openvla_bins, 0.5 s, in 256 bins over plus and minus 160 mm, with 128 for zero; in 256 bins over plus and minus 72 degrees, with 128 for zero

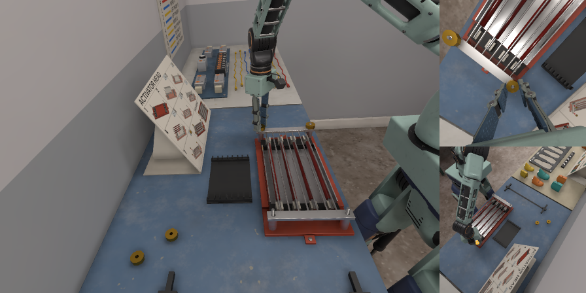R 141 -80 931, 8 82 57, -61 49 -62, 29. Base. Camera 564, -8 -81 -57

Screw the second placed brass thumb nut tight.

127 127 128 134 180 165 37 128 128 128
